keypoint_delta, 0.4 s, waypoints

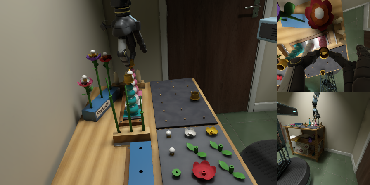R -65 267 829, 2 100 5, 34 -5 94, 24, tips 0 -24 176, 30 108 170, 0 24 178, -30 110 169. Base. Camera 1252, -4 46 89, 100 10 0

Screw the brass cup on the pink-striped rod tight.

R496500504495500521517501465t500508497i500490505m500485495r500498501 B500500500
